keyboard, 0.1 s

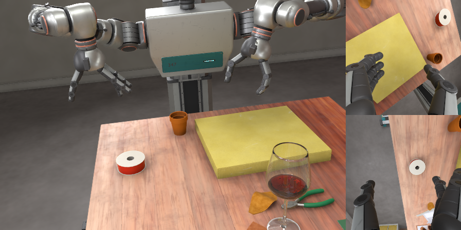R -273 439 1045, 0 100 0, 100 0 7, 126, tips 0 -76 145, 23 103 129, 0 74 147, -23 103 129. L 189 463 1094, -34 93 -15, -86 -24 46, 91, tips 0 57 146, 23 -52 147, 0 -52 147, -23 -52 147. Camera 687, -4 45 89, 100 8 0

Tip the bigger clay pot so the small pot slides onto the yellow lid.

L> a9 f6 w6 k2 e3 j2 x11
